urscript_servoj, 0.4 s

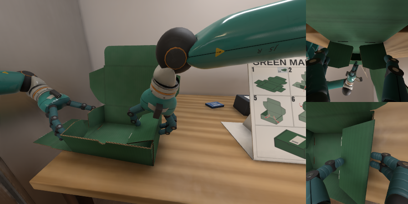R joints 85 30 -81 95 -118 63 -5, 485 63 62, 31 26 -91, 10 -96 -25, 59, tips 0 -38 137, 12 38 137, -12 37 138. L joints 48 54 -32 49 -60 92 -13, 498 313 56, -6 -83 -56, 100 -8 1, 126, tips 0 76 145, 12 -76 146, -12 -76 146. Torso joints 480. Base. Head 8 23. Camera 200 13 270, 91 13 -39, 14 -99 0
servoj([1.4892, 0.5227, -1.4128, 1.6517, -2.0649, 1.0991, -0.0816]) # right
rq_move(135) # right
set_thumb([0.000, -0.038, 0.137]) # right
set_index([0.012, 0.038, 0.137]) # right
set_middle([-0.012, 0.037, 0.138]) # right
servoj([0.8447, 0.9350, -0.5543, 0.8583, -1.0542, 1.6044, -0.2264]) # left
rq_move(0) # left
set_thumb([0.000, 0.076, 0.145]) # left
set_index([0.012, -0.076, 0.146]) # left
set_middle([-0.012, -0.076, 0.146]) # left
set_torso([0.480])
set_base([0.000, 0.000, 0.0000])
set_head([0.1389, 0.4009])

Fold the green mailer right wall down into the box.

servoj([1.4890, 0.5205, -1.4145, 1.6484, -2.0654, 1.0993, -0.0819]) # right
rq_move(139) # right
set_index([0.012, 0.036, 0.137]) # right
servoj([0.8220, 0.9471, -0.5447, 0.9008, -1.0476, 1.5775, -0.2006]) # left
rq_move(34) # left
set_thumb([0.000, 0.063, 0.145]) # left
set_index([0.012, -0.062, 0.146]) # left
set_middle([-0.012, -0.061, 0.146]) # left
set_base([0.000, 0.000, 0.0002])
set_head([0.1366, 0.4007])
